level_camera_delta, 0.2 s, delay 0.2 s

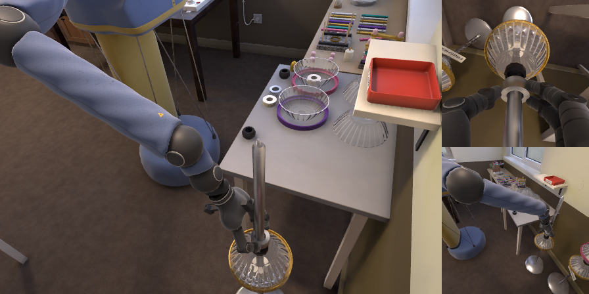R 26 747 376, 43 89 -12, 29 0 96, 42, tips 0 -34 176, 15 29 178, -15 31 178. Base. Camera 1500, -7 71 70, 99 10 0

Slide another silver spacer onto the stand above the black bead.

R501523500500500499486t500504499i500497499m500498499 B500500500
